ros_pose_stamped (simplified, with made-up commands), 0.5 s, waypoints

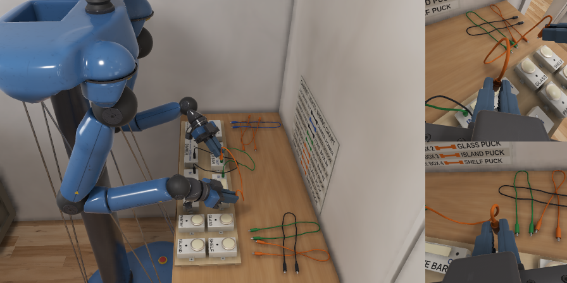R 405 -143 171, 81 28 -52, 31 -95 -3, 10. L 368 69 200, 52 -63 -58, -74 -67 6, 10. Base. Camera 292 -1008 1059, 4 80 -60, 100 -4 1
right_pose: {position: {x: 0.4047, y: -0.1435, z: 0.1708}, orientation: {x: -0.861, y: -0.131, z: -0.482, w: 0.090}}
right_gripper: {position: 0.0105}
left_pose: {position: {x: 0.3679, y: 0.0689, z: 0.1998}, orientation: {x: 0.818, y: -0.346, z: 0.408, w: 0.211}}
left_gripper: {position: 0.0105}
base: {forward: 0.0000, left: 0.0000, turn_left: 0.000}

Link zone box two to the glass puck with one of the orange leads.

right_pose: {position: {x: 0.3451, y: -0.1359, z: 0.0991}, orientation: {x: -0.873, y: -0.150, z: -0.457, w: 0.083}}
right_gripper: {position: 0.0005}
left_pose: {position: {x: 0.2777, y: 0.0594, z: 0.1051}, orientation: {x: 0.827, y: -0.366, z: 0.384, w: 0.186}}
left_gripper: {position: 0.0004}
base: {forward: -0.0001, left: 0.0002, turn_left: 0.000}
